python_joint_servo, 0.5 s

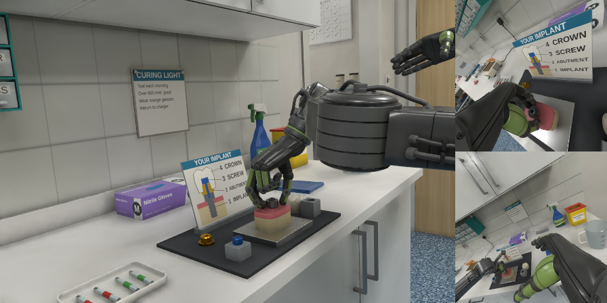R joints 78 45 -22 107 -96 82 -96, 479 -144 357, 9 89 -45, 99 -11 -2, 96, tips 15 -12 123, 21 106 124, 4 106 125, -13 107 122, -28 104 102. L joints 97 32 -89 80 59 -103 99, 598 247 78, 0 -1 -100, -54 -84 1, 29, tips 15 -25 124, 24 -69 125, 6 -69 125, -10 -40 66, -21 -39 59. Torso joints 355. Camera 77 753 292, 79 -60 -14, -61 -79 -7
right.servo_j([1.360, 0.778, -0.390, 1.864, -1.684, 1.431, -1.678])
right.gripper.move(0.096)
right.move_thumb(0.015, -0.012, 0.123)
right.move_index(0.021, 0.106, 0.124)
right.move_middle(0.004, 0.106, 0.125)
right.move_ring(-0.013, 0.107, 0.122)
right.move_little(-0.028, 0.104, 0.102)
left.servo_j([1.690, 0.566, -1.558, 1.397, 1.026, -1.800, 1.733])
left.gripper.move(0.029)
left.move_thumb(0.015, -0.025, 0.124)
left.move_index(0.024, -0.069, 0.125)
left.move_middle(0.006, -0.069, 0.125)
left.move_ring(-0.010, -0.040, 0.066)
left.move_little(-0.021, -0.039, 0.059)
torso.move(0.355)

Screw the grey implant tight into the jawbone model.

right.servo_j([1.357, 0.780, -0.388, 1.867, -1.683, 1.430, -1.677])
left.servo_j([1.761, 0.406, -1.710, 1.143, 1.203, -1.928, 2.061])
left.gripper.move(0.005)
left.move_thumb(0.016, -0.037, 0.122)
left.move_index(0.023, -0.061, 0.124)
left.move_middle(0.006, -0.062, 0.124)
left.move_ring(-0.010, -0.040, 0.064)
left.move_little(-0.021, -0.039, 0.058)
